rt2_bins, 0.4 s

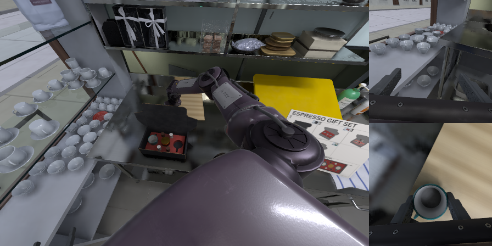R 661 -417 899, 33 -8 -94, -21 -98 0, 60. L 407 373 909, 90 -33 -29, -35 -94 -4, 110. Base. Head -42 52. Camera 111 -50 1577, 45 -41 -79, -67 -74 0

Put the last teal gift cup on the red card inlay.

0 128 129 149 128 129 131 140 128 128 128 128 128 128 0 128 128 128 128 128
